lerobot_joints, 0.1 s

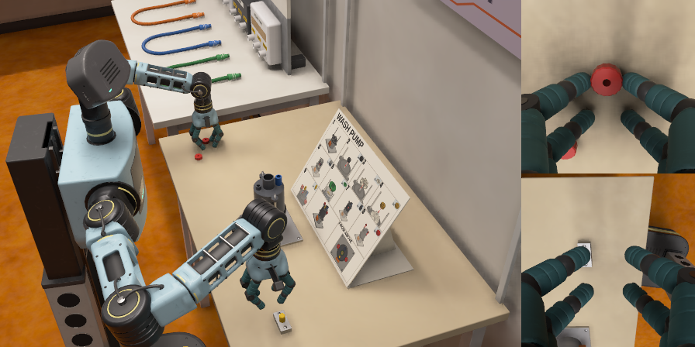R joints 105 84 -91 117 -82 102 24, 385 -364 207, 0 0 -100, -99 -17 0, 27, tips 19 -22 131, 19 21 131, -19 21 131, -19 -21 131. L joints 98 109 -116 114 -100 74 17, 301 495 16, 0 0 -100, 99 17 0, 23, tips 19 18 131, 19 -21 131, -19 -20 131, -19 20 131. Torso joints 705. Base. Camera 283 -1280 1277, 8 78 -62, 99 -14 -4
{"right_j1.pos": 105.5, "right_j2.pos": 84.5, "right_j3.pos": -90.9, "right_j4.pos": 117.4, "right_j5.pos": -81.8, "right_j6.pos": 102.0, "right_j7.pos": 24.1, "right_grip.pos": 24, "right_thumb_x.pos": 18.6, "right_thumb_y.pos": -21.9, "right_thumb_z.pos": 130.9, "right_index_x.pos": 18.6, "right_index_y.pos": 21.3, "right_index_z.pos": 131.1, "right_middle_x.pos": -18.6, "right_middle_y.pos": 21.1, "right_middle_z.pos": 131.1, "right_ring_x.pos": -18.6, "right_ring_y.pos": -21.2, "right_ring_z.pos": 131.1, "left_j1.pos": 98.3, "left_j2.pos": 108.8, "left_j3.pos": -116.3, "left_j4.pos": 114.1, "left_j5.pos": -100.3, "left_j6.pos": 74.3, "left_j7.pos": 16.9, "left_grip.pos": 21, "left_thumb_x.pos": 18.9, "left_thumb_y.pos": 18.5, "left_thumb_z.pos": 131.1, "left_index_x.pos": 18.6, "left_index_y.pos": -21.1, "left_index_z.pos": 131.3, "left_middle_x.pos": -18.6, "left_middle_y.pos": -19.8, "left_middle_z.pos": 130.9, "left_ring_x.pos": -18.6, "left_ring_y.pos": 19.6, "left_ring_z.pos": 131.3, "t1.pos": 705.1, "forward.pos": 0.0, "left.pos": 0.0, "turn_left.pos": 0.0}

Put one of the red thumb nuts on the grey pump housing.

{"right_j1.pos": 105.5, "right_j2.pos": 84.5, "right_j3.pos": -90.9, "right_j4.pos": 117.4, "right_j5.pos": -81.8, "right_j6.pos": 102.1, "right_j7.pos": 24.1, "right_grip.pos": 25, "right_thumb_x.pos": 18.6, "right_thumb_y.pos": -22.0, "right_thumb_z.pos": 130.9, "right_index_x.pos": 18.6, "right_index_y.pos": 22.1, "right_index_z.pos": 131.0, "right_middle_x.pos": -18.6, "right_middle_y.pos": 20.6, "right_middle_z.pos": 130.9, "right_ring_x.pos": -18.6, "right_ring_y.pos": -21.0, "right_ring_z.pos": 131.0, "left_j1.pos": 98.3, "left_j2.pos": 108.9, "left_j3.pos": -116.3, "left_j4.pos": 114.1, "left_j5.pos": -100.3, "left_j6.pos": 74.3, "left_j7.pos": 16.9, "left_grip.pos": 8, "left_thumb_x.pos": 18.9, "left_thumb_y.pos": 18.5, "left_thumb_z.pos": 131.0, "left_index_x.pos": 18.6, "left_index_y.pos": -19.5, "left_index_z.pos": 131.3, "left_middle_x.pos": -18.6, "left_middle_y.pos": -17.3, "left_middle_z.pos": 130.9, "left_ring_x.pos": -18.6, "left_ring_y.pos": 15.6, "left_ring_z.pos": 131.3, "t1.pos": 705.1, "forward.pos": 0.0, "left.pos": -0.1, "turn_left.pos": 0.0}
